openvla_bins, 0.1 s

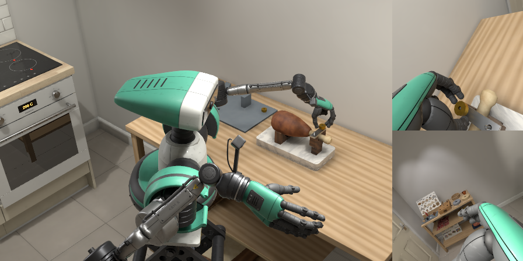R 245 164 1144, 92 14 36, 26 46 -85, 96, tips 15 -12 123, 21 106 124, 4 106 125, -13 107 122, -28 104 102. L 506 -24 2067, 6 83 56, -98 16 -14, 30, tips 15 -24 124, 24 -70 126, 6 -69 125, -10 -41 63, -21 -40 57. Base. Camera 1325, -6 -83 -56

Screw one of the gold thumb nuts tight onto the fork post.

128 128 128 128 128 128 255 128 128 128 128 128 128 128 128 128 128 128 128 128 128 128 128 128 129 126 98 108 79 128 128 128 128 128 128 128 128 128 128 128 128 128 128 129 128 128 128
